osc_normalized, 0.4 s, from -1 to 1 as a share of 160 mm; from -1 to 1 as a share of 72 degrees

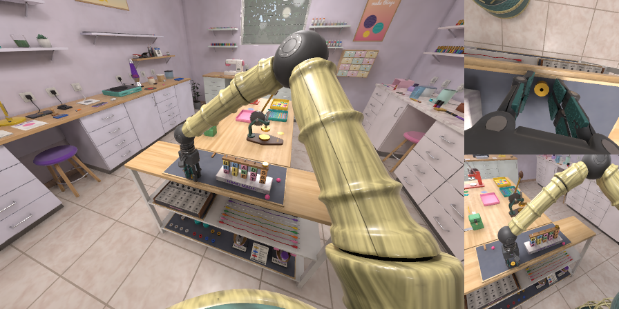R 745 56 32, 0 0 -100, 65 76 0, 38. Base. Head -12 36. Camera 136 -19 578, 79 -17 -59, -21 -98 0

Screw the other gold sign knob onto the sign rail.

[0.000, 0.000, 0.000, 0.000, 0.000, 0.000, 1.00, 0.000, 0.000, 0.000, 0.000, 0.000]
